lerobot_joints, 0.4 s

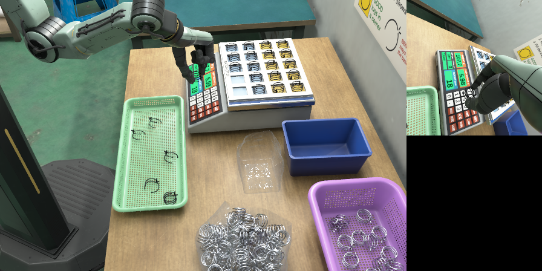R joints 86 18 102 32 -96 -66, 223 -527 147, -5 -19 -98, 97 -23 -1, 13, tips 20 33 149, 21 77 150, 8 53 78, -13 50 70. Torso joints 654. Base. Camera -580 -956 822, 62 33 -71, 43 -90 -4
{"j1.pos": 86.2, "j2.pos": 17.6, "j3.pos": 101.8, "j4.pos": 31.6, "j5.pos": -95.9, "j6.pos": -66.4, "grip.pos": 11, "thumb_x.pos": 19.6, "thumb_y.pos": 33.1, "thumb_z.pos": 148.6, "index_x.pos": 20.9, "index_y.pos": 77.5, "index_z.pos": 149.9, "middle_x.pos": 8.3, "middle_y.pos": 53.3, "middle_z.pos": 77.7, "ring_x.pos": -13.4, "ring_y.pos": 50.2, "ring_z.pos": 69.6, "t1.pos": 654.1, "forward.pos": 0.0, "left.pos": 0.0, "turn_left.pos": 0.0}

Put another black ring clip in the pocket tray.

{"j1.pos": 83.3, "j2.pos": 29.3, "j3.pos": 87.3, "j4.pos": 31.2, "j5.pos": -93.0, "j6.pos": -67.2, "grip.pos": 0, "thumb_x.pos": 20.5, "thumb_y.pos": 39.6, "thumb_z.pos": 147.3, "index_x.pos": 21.8, "index_y.pos": 71.1, "index_z.pos": 148.3, "middle_x.pos": 8.3, "middle_y.pos": 53.3, "middle_z.pos": 77.6, "ring_x.pos": -14.1, "ring_y.pos": 50.7, "ring_z.pos": 68.7, "t1.pos": 654.1, "forward.pos": 0.1, "left.pos": 0.1, "turn_left.pos": 0.0}
